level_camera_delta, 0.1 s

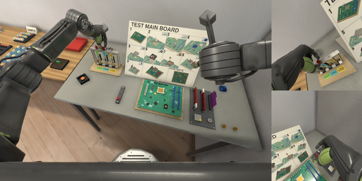R 245 314 325, -9 82 56, 97 -5 23, 19, tips 15 23 125, 15 70 125, 6 44 74, -10 40 66, -21 39 60. L -188 434 591, 0 100 1, -26 1 -97, 6, tips 10 -32 125, 21 -62 125, 7 -44 69, -10 -42 63, -22 -41 56. Base. Head 0 56. Camera 587, 0 83 56, 100 0 0

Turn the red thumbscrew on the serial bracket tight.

R500500500500500500500t500500500i499499500m500500499r500500500l500500499 L500500500500500500498t507497499i495503499m500500500r500500500l500500500 B500500500
